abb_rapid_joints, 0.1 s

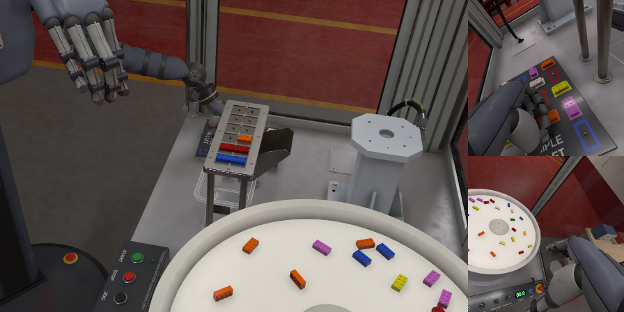R joints 118 10 -80 65 -102 94 -126, 610 -13 1380, 0 0 -100, 100 0 0, 96, tips 15 -12 123, 21 106 124, 4 106 125, -13 107 122, -28 104 102. L joints -32 18 48 84 60 -43 -19, 217 600 739, 13 -16 -98, -78 -63 -1, 0, tips 18 -39 105, 19 -55 107, 6 -43 74, -10 -40 66, -21 -39 60. Torso joints 783. Base. Camera 1146 -297 1721, -55 56 -62, 68 73 6
T_ROB_R: MoveAbsJ [118.0,10.3,-79.8,65.3,-101.6,94.0,-126.2], vmax, fine, tool0;
T_ROB_R: g_MoveTo 96.0;
T_ROB_R: Set_thumb [14.9,-12.0,123.1];
T_ROB_R: Set_index [21.1,105.6,124.2];
T_ROB_R: Set_middle [4.0,106.3,125.3];
T_ROB_R: Set_ring [-12.5,106.7,121.6];
T_ROB_R: Set_little [-28.1,104.3,102.2];
T_ROB_L: MoveAbsJ [-32.3,18.4,48.2,84.0,59.9,-42.6,-19.1], vmax, fine, tool0;
T_ROB_L: g_MoveTo 0.0;
T_ROB_L: Set_thumb [17.9,-38.7,104.7];
T_ROB_L: Set_index [19.2,-54.9,106.8];
T_ROB_L: Set_middle [6.3,-43.4,74.4];
T_ROB_L: Set_ring [-9.9,-39.8,66.5];
T_ROB_L: Set_little [-21.4,-38.8,59.9];
Set_torso [783.2];
Set_base [0.0,0.0,0.0];

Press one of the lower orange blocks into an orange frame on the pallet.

T_ROB_R: MoveAbsJ [118.0,9.7,-79.9,64.5,-101.7,94.0,-126.5], vmax, fine, tool0;
T_ROB_L: MoveAbsJ [-31.8,18.4,47.8,82.6,60.3,-42.0,-20.1], vmax, fine, tool0;
T_ROB_L: g_MoveTo 0.3;
T_ROB_L: Set_thumb [16.6,-37.1,108.7];
T_ROB_L: Set_index [17.9,-57.9,108.8];
T_ROB_L: Set_middle [6.3,-43.4,74.5];
T_ROB_L: Set_little [-21.2,-38.8,60.0];
